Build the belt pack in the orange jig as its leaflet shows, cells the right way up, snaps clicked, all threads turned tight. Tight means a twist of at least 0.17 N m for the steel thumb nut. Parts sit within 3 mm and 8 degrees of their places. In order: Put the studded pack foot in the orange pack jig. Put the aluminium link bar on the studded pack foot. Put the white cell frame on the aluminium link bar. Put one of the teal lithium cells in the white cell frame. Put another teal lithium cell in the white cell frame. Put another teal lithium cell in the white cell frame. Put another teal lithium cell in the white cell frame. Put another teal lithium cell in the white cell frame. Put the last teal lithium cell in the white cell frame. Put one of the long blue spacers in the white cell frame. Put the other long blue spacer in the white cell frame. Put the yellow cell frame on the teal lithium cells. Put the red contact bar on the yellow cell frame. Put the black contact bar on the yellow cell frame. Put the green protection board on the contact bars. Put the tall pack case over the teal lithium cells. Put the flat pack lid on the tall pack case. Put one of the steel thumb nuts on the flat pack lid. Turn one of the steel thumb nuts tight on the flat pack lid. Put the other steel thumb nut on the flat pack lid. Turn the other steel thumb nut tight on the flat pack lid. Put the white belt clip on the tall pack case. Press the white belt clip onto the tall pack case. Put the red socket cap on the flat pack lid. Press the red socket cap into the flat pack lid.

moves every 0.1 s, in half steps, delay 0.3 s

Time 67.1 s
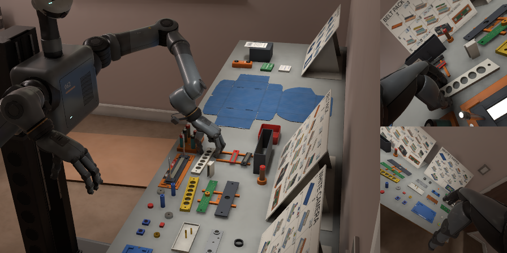C529 R424675501500600500595501469096t517487622i529606623m506607625r482607621e336685524 L510738634500600500405500530036t516481624i526428625m506428625r487460567e473652721

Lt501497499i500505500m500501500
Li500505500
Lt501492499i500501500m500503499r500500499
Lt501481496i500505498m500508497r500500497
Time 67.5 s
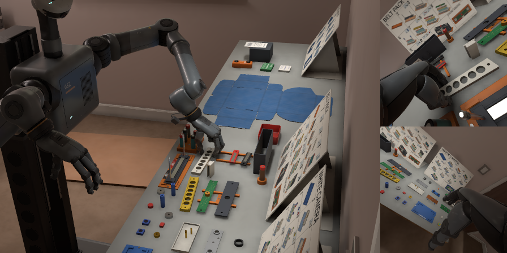C529 R424675501500600500595501469096t517487622i529606623m506607625r482607621e336685524 L510738634500600500405500530030t516479624i525433625m506433625r487460567e473652721

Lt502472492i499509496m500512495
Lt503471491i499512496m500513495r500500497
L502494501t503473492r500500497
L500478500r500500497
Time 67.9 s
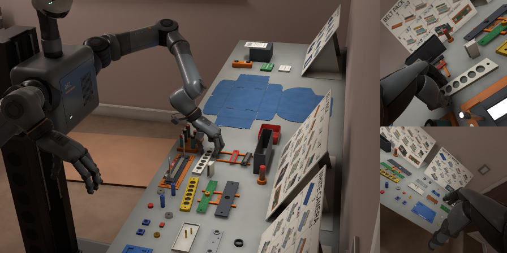C529 R424675501500600500595501469096t517487622i529606623m506607625r482607621e336685524 L510738634500600500405500530027t516477624i525434625m506433625r487460565e473652721

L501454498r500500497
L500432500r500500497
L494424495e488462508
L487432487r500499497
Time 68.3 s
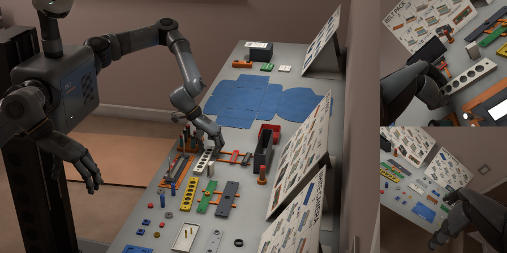C529 R425675501499600500595501469096t517487622i529606623m506607625r482607621e336685524 L510735634500600500405500530026t516476623i525434624m506433624r487460562e472651722

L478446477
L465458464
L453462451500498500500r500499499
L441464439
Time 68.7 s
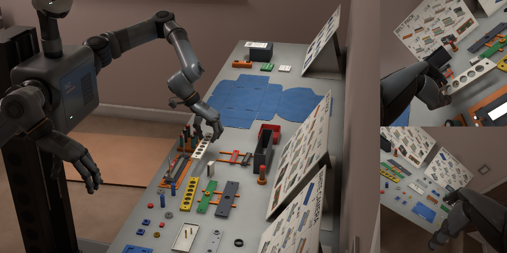C529 R424675501499600500595501469096t517487622i529606623m506607625r482607621e336685524 L509721632500600500405500530026t516476623i525434624m506433624r487459558e470644723

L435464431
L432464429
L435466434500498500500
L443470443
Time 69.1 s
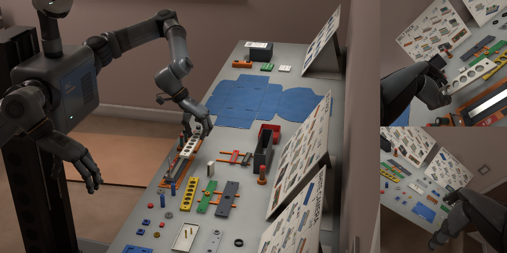C529 R425675501499600500595501469096t517487622i529606623m506607625r482607621e336685524 L498713621500600500404500529026t516476623i525434624m506433624r487458557e473641717

L456482456
L470500470
L482514480
L492526491
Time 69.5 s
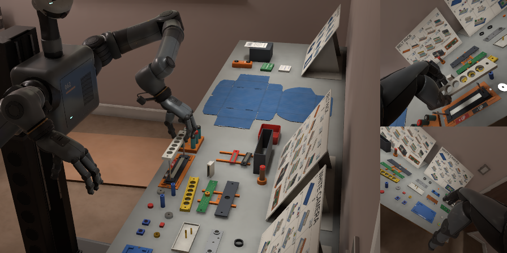C529 R425675501499600500595501469096t517487622i529606623m506607625r482607621e336685524 L485706608501600500404501528026t516476623i525434624m506433624r487458557e477638702

L495524496
L498512499
hold
L499500502
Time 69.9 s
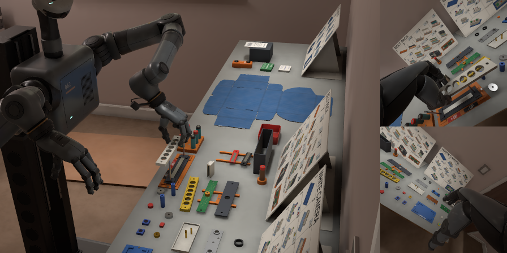C529 R425675501499600500595501469096t517487622i529606623m506607625r482607621e336685524 L482709604500600500404500528026t516476623i525434624m506433624r487458557e479639696

hold
hold
hold
hold
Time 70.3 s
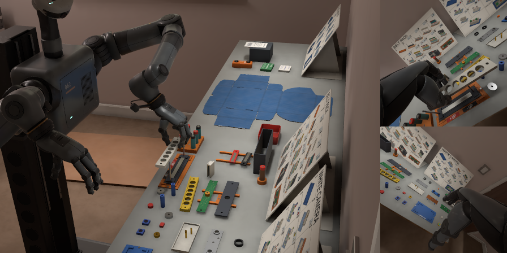C529 R425675501499600500595501469096t517487622i529606623m506607625r482607621e336685524 L481710604501600500404501528026t516476623i525434624m506433624r487458557e479640695

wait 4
L500504500499496502500e500496497
L499508502496494502500
L499512502
L499512502498498499500
L500512500
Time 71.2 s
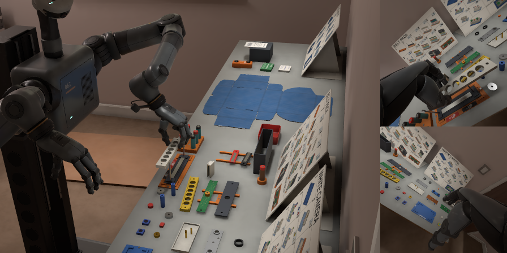C529 R425675501499600500595501469096t517487622i529606623m506607625r482607621e336685524 L481711604500600499404500527026t516476623i525434624m506433624r487458557e479640695

L500512500
L500508500
hold
hold
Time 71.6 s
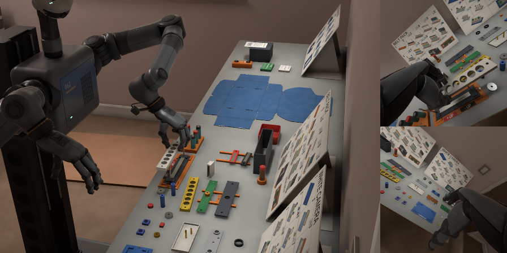C529 R425675501499600500595501469096t517487622i529606623m506607625r482607621e336685524 L481713604500600498403501525026t516476623i525434624m506433624r487458557e479641695

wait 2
L500518500
L500538500
L499552502
L499556502
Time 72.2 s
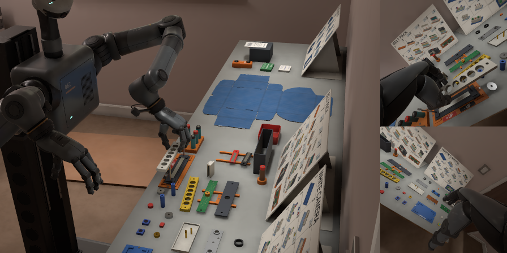C529 R425675501499600500595501469096t517487622i529606623m506607625r482607621e336685524 L481714604500600498403501525026t516476623i525434624m506433624r487458557e479641694

L500558500
L500554500
L499546502
L499534502
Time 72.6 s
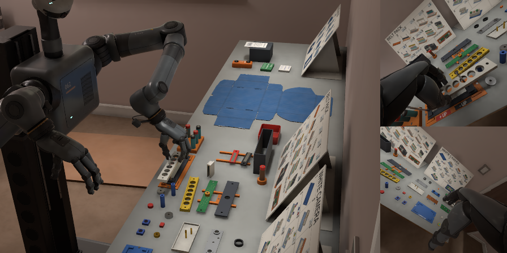C529 R425675501499600500595501469096t517487622i529606623m506607625r482607621e336685524 L481726604500600498403501525026t516476623i525434624m506433624r487458557e480646692

L500518500
hold
hold
hold
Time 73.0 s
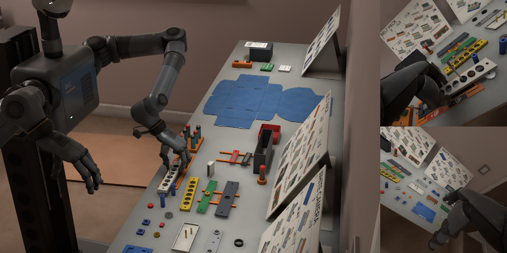C529 R425675501499600500595501469096t517487622i529606623m506607625r482607621e336685524 L481735604500600498403501525026t516476623i525434624m506433624r487458557e481651690

hold
Lt501486497i500507498m500507497
L499498502t500499500i500501500m500501500
Lt500501500i500499500m500499500
Lt500501500i500498500m500498500
Lt500501500i500497500m500498500
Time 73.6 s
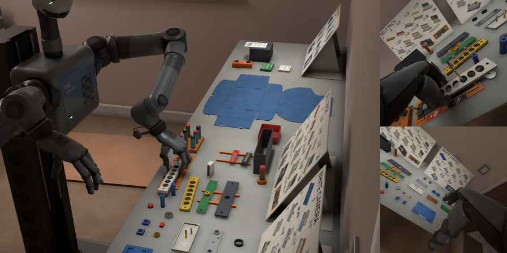C529 R425675501499600500595501469096t517487622i529606623m506607625r482607621e336685524 L481735604500600498403501525027t516477623i525434624m506433624r487458557e481651690

L501500498t500502500i500497500m500497500
L499502489502502501500t500505500i501494500m500494500r500501504
L495502481503504500500t501503500r500502506
L493502476503504500500t501501500r500502506
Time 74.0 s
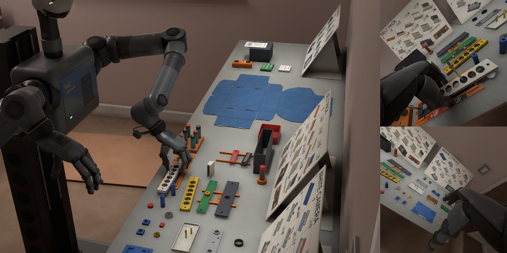C529 R425675501499600500595501469096t517487622i529606623m506607625r482607621e336685524 L481734604500600498403501525032t516479624i526431624m506431625r487458557e481651690

L495504478r500501505
L497502487500502500500i500499500r500500504
L500500497
hold
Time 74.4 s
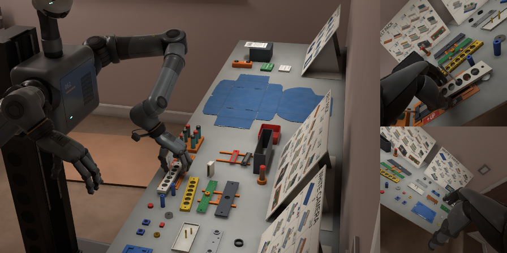C529 R425675501499600500595501469096t517487622i529606623m506607625r482607621e336685524 L480735600500600500404500527040t517482624i526426624m506425625r487460563e481652687

Lt500497500i500502500m500503500r500500501
Lt500494500i500504500m500505500
Li500504500m500505500
L500500500t500495500i500504500m500505500
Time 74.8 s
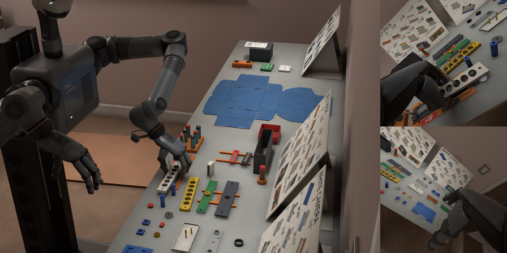C529 R425675501499600500595501469096t517487622i529606623m506607625r482607621e336685524 L480735599500600500404500528040t517482624i526425624m506425625r487460566e481652685

Lt500499500i500504500m500505500
Lt500501500i500504500m500500499
Li500504500m500499499
Li500502500
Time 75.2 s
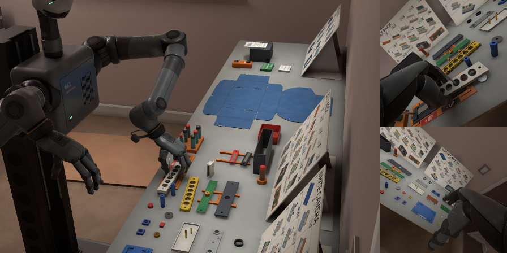C529 R425675501499600500595501469096t517487622i529606623m506607625r482607621e336685524 L480735599500600500404500528030t517477624i526430624m506430625r487460567e481652685

Lt501489498i500503499m500506499r500500499
Lt502478495i499507498m500511498r500500497
L500496500t502472492i499512497m500514496
L500482500r500500497
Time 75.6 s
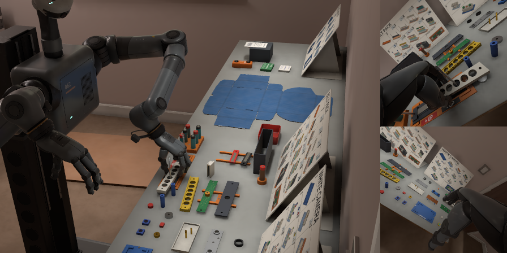C529 R425675501499600500595501469096t517487622i529606623m506607625r482607621e336685524 L480735599500600500404500528031t517479624i525433625m506430624r487460567e481652685

L500462500i499514496m500514495r500500497
L500440500r500500497
L500426500r500500497
L500420500
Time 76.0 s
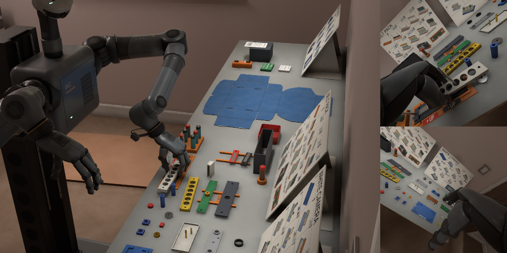C529 R425675501499600500595501469096t517487622i529606623m506607625r482607621e336685524 L480733599500600500404500528026t517475624i525433625m506432625r487460563e481652685

L500426500t503473491r500499497
L502442501
L502462507
L506480521i499513496r500499498
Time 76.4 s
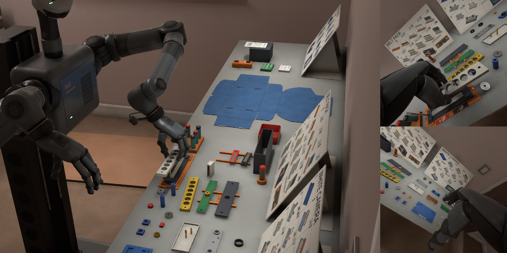C529 R425675501499600500595501469096t517487622i529606623m506607625r482607621e336685524 L480717599500600499404500528026t516475624i525433625m506432625r487460560e480644688

L511492537
L515498554
L518502564
L516502557502500501500
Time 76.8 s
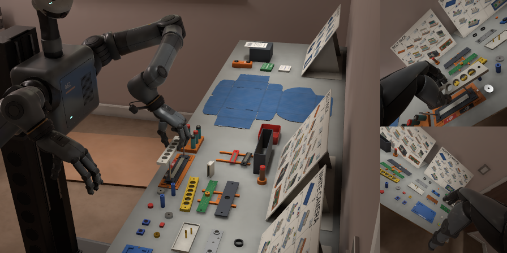C529 R425675501499600500595501469096t517487622i529606623m506607625r482607621e336685524 L481710602500600500404500528026t517475624i525433625m506432625r487458557e479640692

L511502543
L508500522
hold
hold
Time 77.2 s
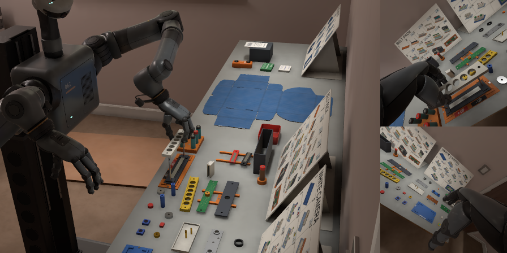C529 R425675501499600500595501469096t517487622i529606623m506607625r482607621e336685524 L484710614500600500404500528026t517475624i525433625m506432625r487458556e477639705

L500500500
hold
hold
L497506500500498497500
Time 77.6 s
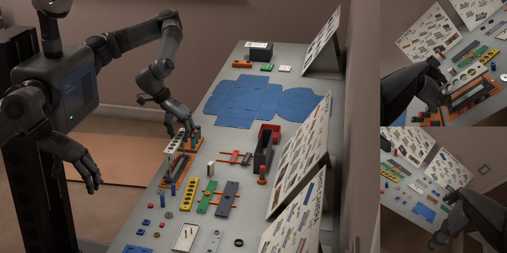C529 R425675501499600500595501469096t517487622i529606623m506607625r482607621e336685524 L485710616500600500404500528026t517475624i525433625m506432625r487458556e476639708

L496512502500494497500
L496514502
L497512500
L500512500
L500512500m500514494r500499500
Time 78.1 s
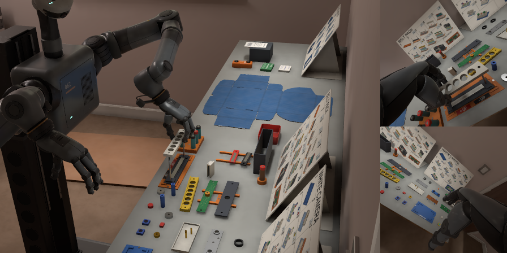C529 R425675501499600500595501469096t517487622i529606623m506607625r482607621e336685524 L484712616501600500403501526026t517475624i525433625m506432625r487458556e476639707

L499508502t504474492
hold
L500500500
hold
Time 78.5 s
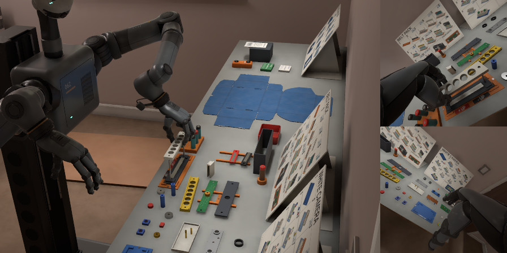C529 R425675501499600500595501469096t517487622i529606623m506607625r482607621e336685524 L484715616501600500403501525026t517475624i525433625m506432624r486457556e477641707

hold
L500518500
L500538500
L500550500
L499558502
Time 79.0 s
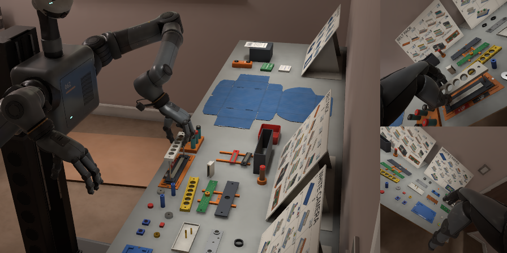C529 R425675501499600500595501469096t517487622i529606623m506607625r482607621e336685524 L484715616501600500403501526026t517475624i525433625m506433624r486457556e477641707

L499558502
L499554502
L500544500
L500536500
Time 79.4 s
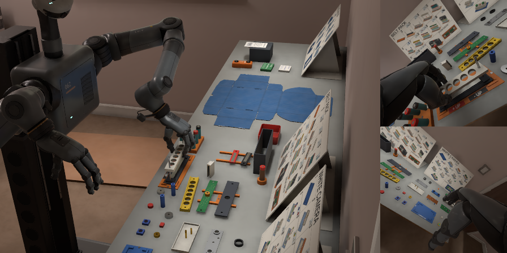C529 R425675501499600500595501469096t517487622i529606623m506607625r482607621e336685524 L484726616501600500403501526026t517476624i525433624m506433624r486457556e478646704

L500520500
L499506502
hold
hold
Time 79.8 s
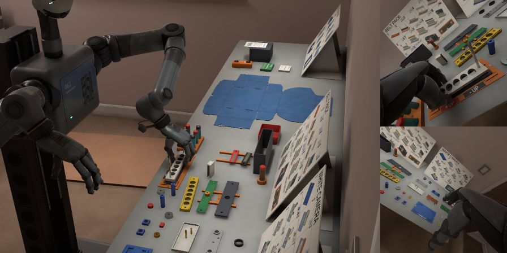C529 R425675501499600500595501469096t517487622i529606623m506607625r482607621e336685524 L484735616501600500403501526026t517475624i525433624m506433624r486457556e480651702

hold
Lt501486497i500506499m500507498
L500498500t500499500i500501500m500501500
Lt500501500i500499500m500499500
Lt500501500i500499500m500499500
Lt500501500i500498500m500498500
Lt500502500i500497500m500498500
Lt500508500i501492500m500492500r500501504
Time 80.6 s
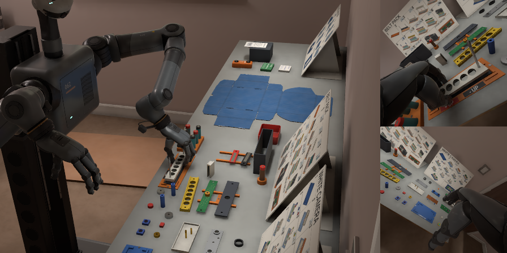C529 R425675501499600500595501469096t517487622i529606623m506607625r482607621e336685524 L484735616501600500403501526029t517477624i525432625m506431625r486457556e480651702

L500496500t500498500i500501500m500501500r500503510
L500480500t500490498i500506499m500505499
L500458500t500495500i500503500m500502500r500501506
L500434500t500496500i500501500m500501500
L499418502t501490498i500504499m500504499r500500499
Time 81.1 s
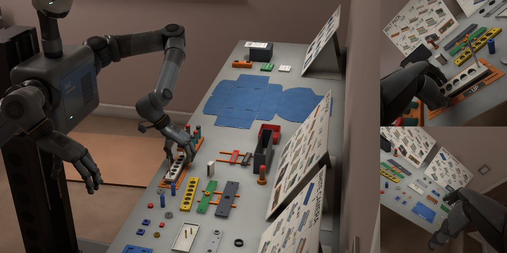C529 R425675501499600500595501469096t517487622i529606623m506607625r482607621e336685524 L484735616501600500403501526039t517482624i526426625m506426625r487458559e480651702

L504424508500504500500t500499500i500501500m500502500r500500501
L507438516500508500500t499502500
L511456530500512500500r500500501
L519472544500518500500
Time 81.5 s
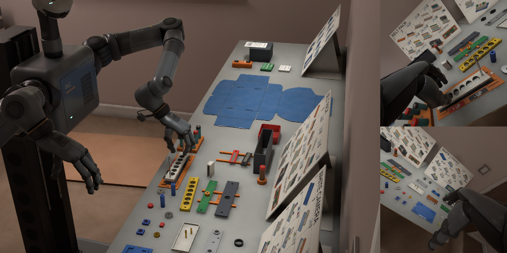C529 R425675501499600500595501469096t517487622i529606623m506607625r482607621e336685524 L484722616501600500403501526025t517473623i525432624m506431624r487460566e478645705

L526488560500526500500t500501500
L530496577500532500500
L533500586500536500500
L534500588500536500500
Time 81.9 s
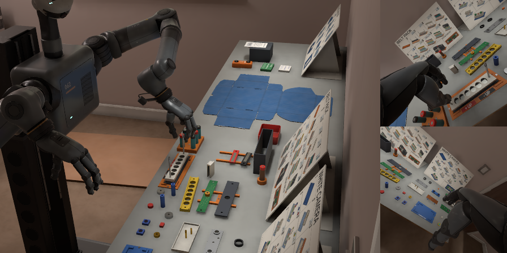C529 R425675501499600500595501469096t517487622i529606623m506607625r482607621e336685524 L487712622501600500406501534026t517474623i525432625m506432624r487460567e473639717

L532502581502534501500
L530502571502530501500
L524510553500524500500
L515520538500516500500
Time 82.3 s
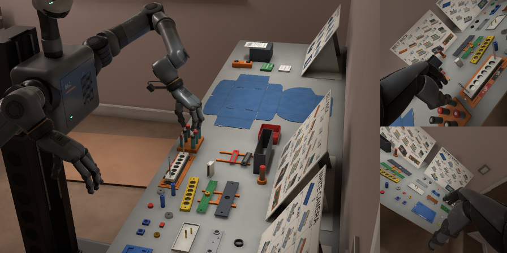C529 R425675501499600500595501469096t517487622i529606623m506607625r482607621e336685524 L493712639501600499418501557026t517475623i525432625m506432624r487460567e457639738

L509530523500510500500
L504532511
L502522504
L500508500
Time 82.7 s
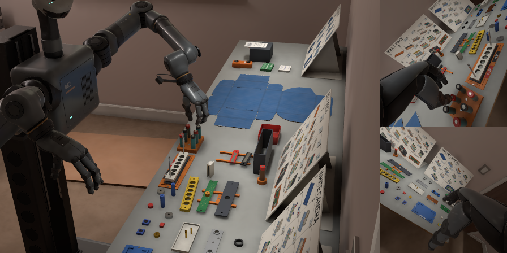C529 R425675501499600500595501469096t517487622i529606623m506607625r482607621e336685524 L498713650500600499428501570026t517475623i525432625m506432624r487460567e447640746

hold
hold
L500500500500502500500
hold
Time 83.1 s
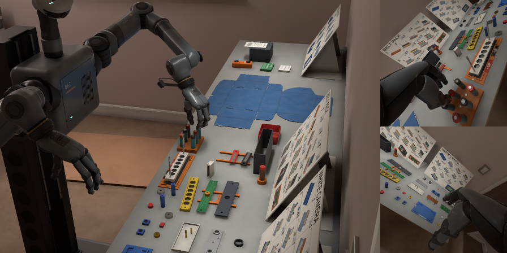C529 R425675501499600500595501469096t517487622i529606623m506607625r482607621e336685524 L499718653500600499430501572026t517475623i525432625m506432624r487460567e447641746

hold
hold
L498518499
L500538497502500501500e516504493
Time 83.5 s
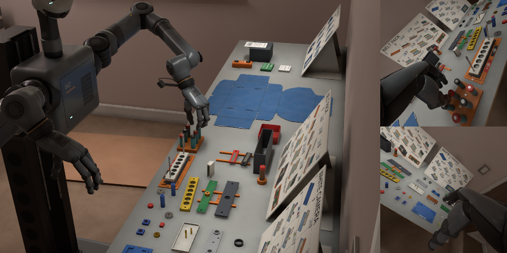C529 R425675501499600500595501469096t517487622i529606623m506607625r482607621e336685524 L499718652500600499431501572026t517475623i525432625m506432624r487460567e447641746

L501544498e519506490
L501536498e515506491
L500520500
hold
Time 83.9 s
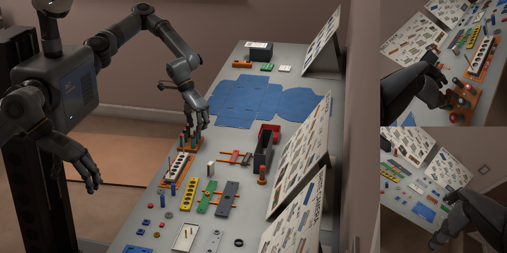C529 R424675501499600500595501469096t517487622i529606623m506607625r482607621e336685524 L499722652500600500431500572026t517475623i525432625m506432624r487460567e449642746

hold
Lt500498500i500503500m500503500
L500500500t500495500i500505500m500505500
hold
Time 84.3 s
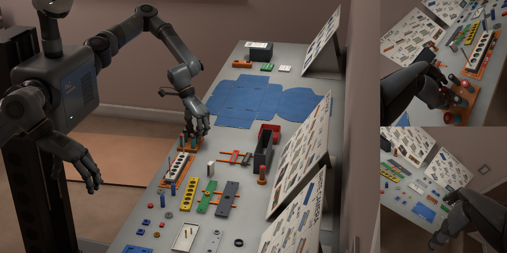C529 R425675501499600500595501469096t517487622i529606623m506607625r482607621e336685524 L499727652500600500431500572026t517475623i525432625m506432624r487460567e451643744

Lt500496500i500505500m500505500
Lt500496500i500505500m500505500
Li500505500m500505500
Lt500501500i500501500m500505500
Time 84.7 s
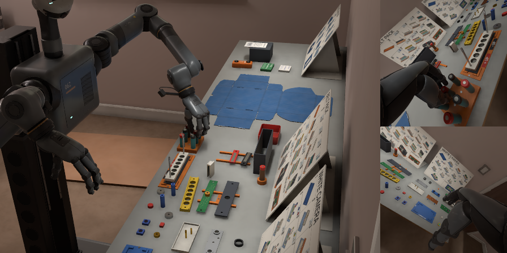C529 R425675501499600500595501469096t517487622i529606623m506607625r482607621e336685524 L499727652500600500431500572019t517471623i525436625m506436624r487460567e451643744

Lm500505500
Lm500503500
Lt501492499i500504499m500501499r500500499
Lt501488497i499506498m500502498r500500497
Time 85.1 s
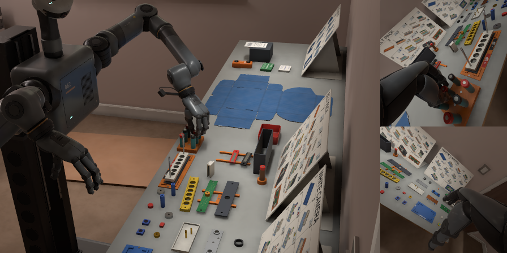C529 R425675501499600500595501469096t517487622i529606623m506607625r482607621e336685524 L499727652500600500431500572013t516469624i525439625m506441625r487460567e451643744

Lt501491498i500505499m500501499
L500498500t501491497i500506498m500503498r500500497
L500482500t501490497m500504498r500500497
L500462500t501489497i499507498m500505498r500500497
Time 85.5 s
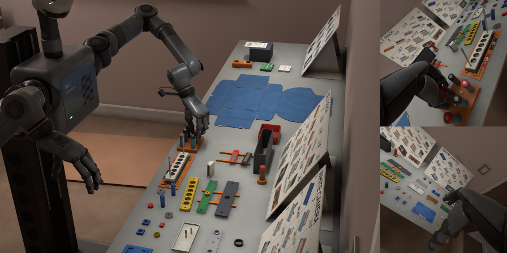C529 R425675501499600500595501469096t517487622i529606623m506607625r482607621e336685524 L499727652500600500431500572011t517469624i525440625m506443625r487460566e451643744

L500442500r500500497
L498426499r500500497
L497416495500502500500t501489497i499508498
L495414491t501487496i499508497m500505497r500499497
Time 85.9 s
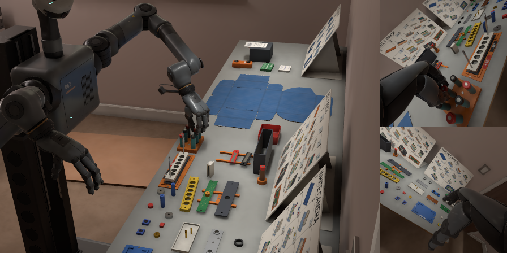C529 R425675501499600500595501469096t517487622i529606623m506607625r482607621e336685524 L499725652500600500431500572010t517468623i525440625m506443624r487460562e450642745

L492428478500504500500t502485496i499509497m500506497
L486444463500506500500
L477462443500510500500r500499499
L470474426500512500500t502485495e546488463
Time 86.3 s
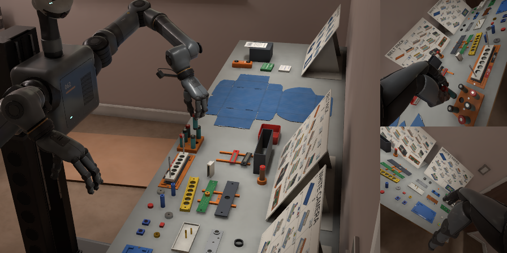C529 R425675501499600500595501469096t517487622i529606623m506607625r482607621e336685524 L498706651500600500431500573010t516468623i525440625m506443624r487460559e445638747

L465482417500514500500
L462488417500514500500
L469500433499510502500
L480514452499508502500
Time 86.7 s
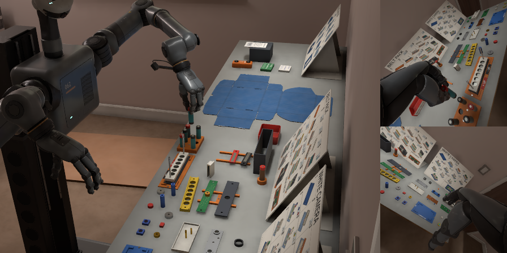C529 R425675501499600500595501469096t517487622i529606623m506607625r482607621e336685524 L494697640500600500436500577009t516467623i525440625m506443624r487458557e451636742

L487534471
L491554485500502500500
L497574495
L498584499e517520488
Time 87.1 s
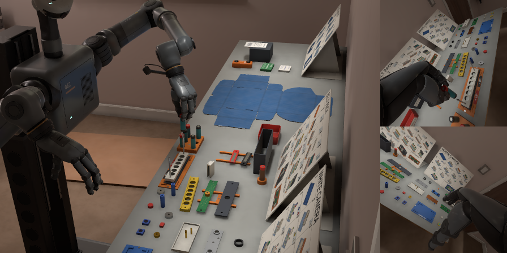C529 R424675501499600500595501469096t517487622i529606623m506607625r482607621e336685524 L487697625499600500443500582009t516467623i525440625m506443624r487458557e461636733

L500572500
L500550500
L500526500
L499508502
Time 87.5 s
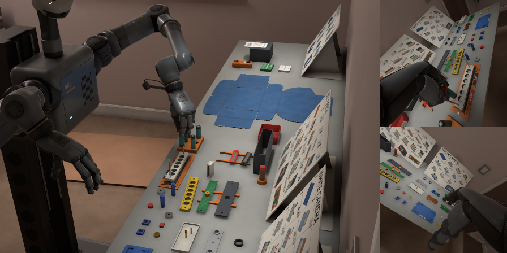C529 R425675501499600500595501469096t517487622i529606623m506607625r482607621e336685524 L486712623499600500444499583009t516467623i525440625m506443624r487458557e466640729

hold
hold
hold
L500504503496500499500
